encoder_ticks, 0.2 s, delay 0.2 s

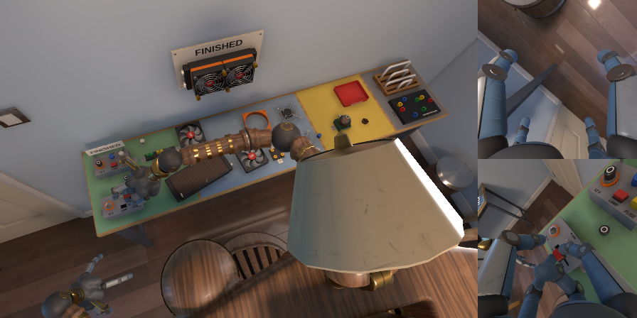R joints -11 67 -87 86 -111 45 -4, 449 497 960, -10 71 -70, 11 -69 -72, 0, tips 0 -45 179, 16 1 180, 0 -26 113, -14 0 178. L joints -28 -44 79 106 57 -93 -40, 168 680 733, 18 -17 -97, -98 -6 -17, 195, tips 0 110 179, 110 0 179, 0 -110 179, -110 0 179. Torso joints 360. Base. Camera 75 211 2048, 37 -15 -92, -23 -97 7
1924,2813,1059,3024,786,2561,2005,0,0,-45,179,16,1,180,0,-26,113,-14,0,178,1724,1549,2951,3252,2698,990,1598,195,0,110,179,110,0,179,0,-110,179,-110,0,179,360,0,0,2048

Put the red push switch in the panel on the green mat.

1877,2799,1057,2977,766,2536,2007,0,0,-45,179,9,1,176,0,-26,113,-7,0,173,1724,1550,2950,3253,2698,989,1599,195,0,110,179,110,0,179,0,-110,179,-110,0,179,360,0,0,2048
